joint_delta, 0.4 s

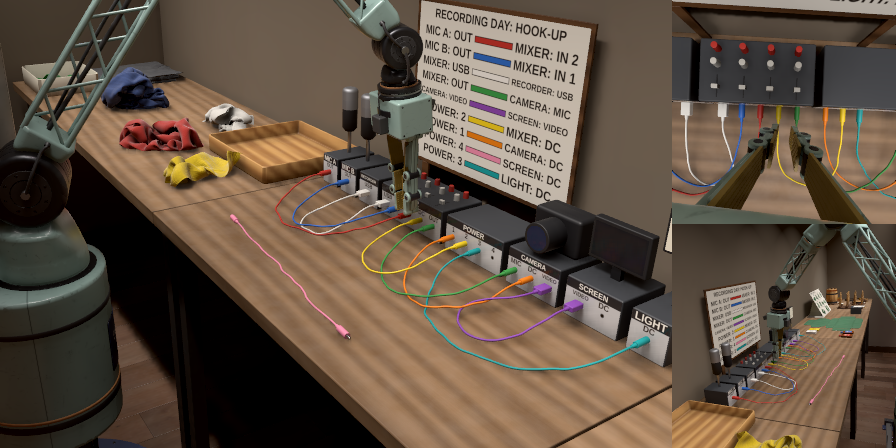R joints 5 30 108 2 36 -14, 776 -64 98, 12 1 -99, 12 -99 0, 23. Torso joints 21. Base. Camera 106 -1404 686, 33 86 -40, 94 -35 1

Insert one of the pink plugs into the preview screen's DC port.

R548472553474481654500 B500500500
